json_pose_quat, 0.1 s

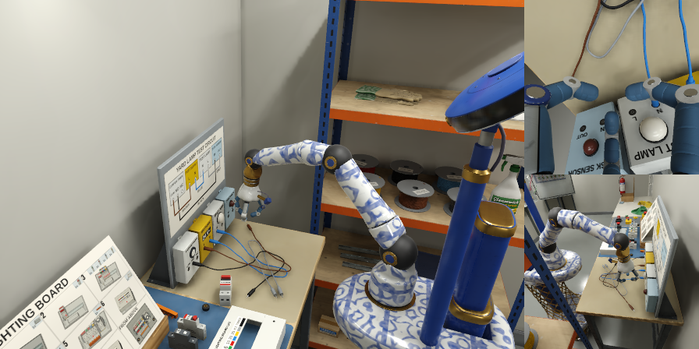R 625 -153 129, 11 6 -99, 76 63 12, 34, tips 0 -25 133, 22 13 133, -21 13 133. Base. Camera 119 1094 1013, 30 -84 -46, -94 -34 1
{"arm": {"position": [0.625, -0.153, 0.129], "rotation": [0.037, 0.425, 0.903, 0.050], "gripper": 0.034, "thumb": [0.000, -0.025, 0.133], "index": [0.022, 0.013, 0.133], "middle": [-0.021, 0.013, 0.133]}, "base": [0.000, 0.000, 0.000]}

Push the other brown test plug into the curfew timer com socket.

{"arm": {"position": [0.632, -0.204, 0.108], "rotation": [0.015, 0.410, 0.912, 0.016], "thumb": [0.000, -0.025, 0.132], "index": [0.022, 0.014, 0.133], "middle": [-0.021, 0.013, 0.132]}}
